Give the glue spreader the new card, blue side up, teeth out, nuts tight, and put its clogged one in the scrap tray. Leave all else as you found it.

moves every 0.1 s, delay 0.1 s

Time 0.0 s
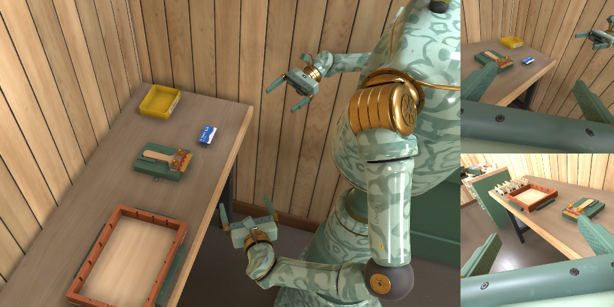C549 R544760533425522438436498577110e648720543 L513755427478515596597497523110e582707351

hold
B501501501
B505503505
B509507510
B514511516
B518514521
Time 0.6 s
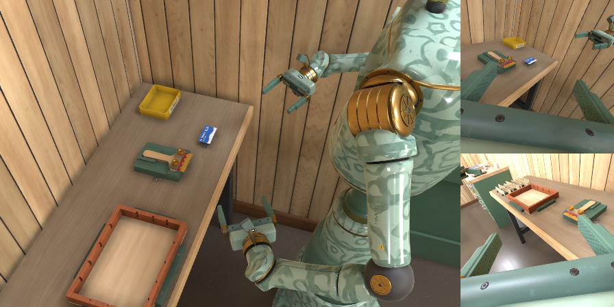C549 R535760530427522435433498575110e641720544 L508755422474515595596498526110e580707349

B522517525
B525520528
B529522532
B531524535
B532526537
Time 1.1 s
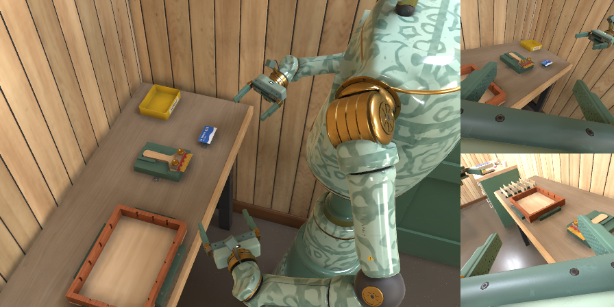C549 R511760519434522428426498567110e613720544 L496755409464515592593498536110e574707344

B534527539
B535528541
B535528541
B535528540
B535527539
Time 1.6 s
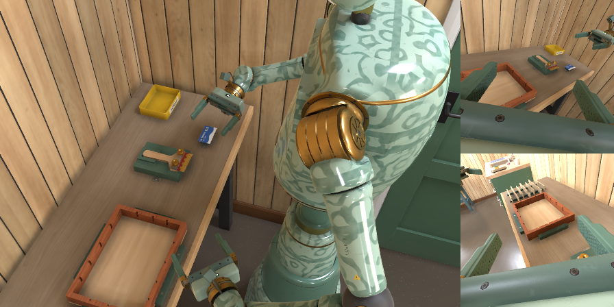C549 R479760498446522419417498555110e576720538 L480755388451515586587497550110e568707335

B533526537
B531524535
B528522532
B525520529
B522517525
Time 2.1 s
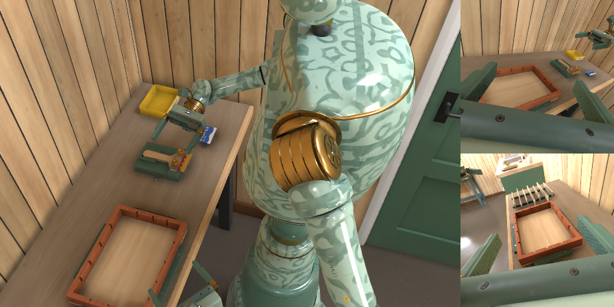C549 R454760478457523413410498544110e545720530 L469755368440515579580497561110e563707327

B518513520
B513510514
B509507510
hold
hold
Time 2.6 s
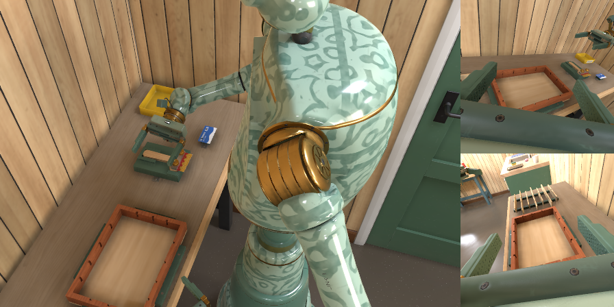C549 R445760468461523411408498540110e533720525 L465755360437515576576497565110e562707324

hold
hold
hold
hold
hold
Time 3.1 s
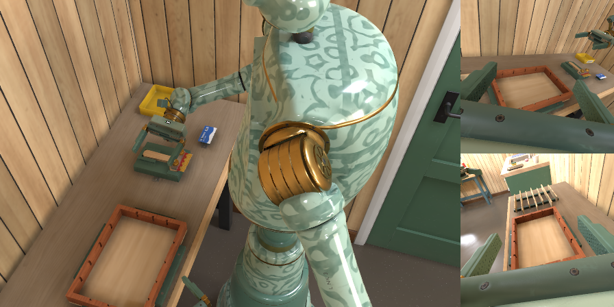C549 R445760469461523411408498540110e534720525 L466755360437515576576497564110e562707324

hold
hold
R500499500
R498498500499501499500
R495496501497502497500
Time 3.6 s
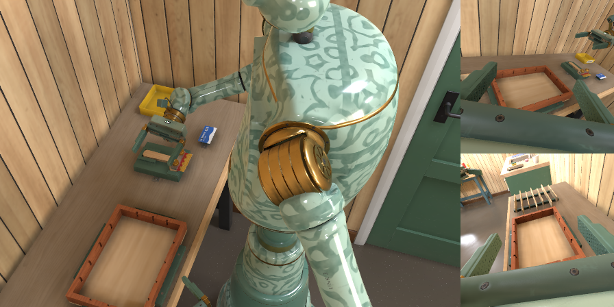C549 R445759469460522411409500541110e534720525 L466755360437515576576497564110e562707324

R493493501495504495500e497498503
R490490502494506493500e497497506
R488487503492507491500e496497506
R485484503490508489500e495497506
R483482504488509487500e494496506
